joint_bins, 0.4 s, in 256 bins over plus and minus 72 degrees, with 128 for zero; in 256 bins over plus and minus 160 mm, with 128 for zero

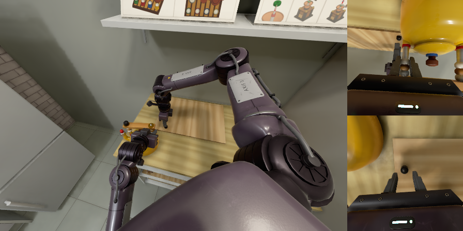R joints 102 41 -126 86 -62 10 -92, 528 -272 62, 0 0 -100, 73 -68 0, 37. L joints -3 -7 -37 110 -10 -57 -4, 464 -154 135, 55 -62 -57, 75 67 0, 21. Torso joints 796. Base. Head -35 48. Camera 119 -47 645, 55 -38 -74, -57 -82 0

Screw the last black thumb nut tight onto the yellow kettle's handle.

123 126 127 125 132 126 128 85 128 128 128 128 128 128 128 0 128 128 128 128 128 128
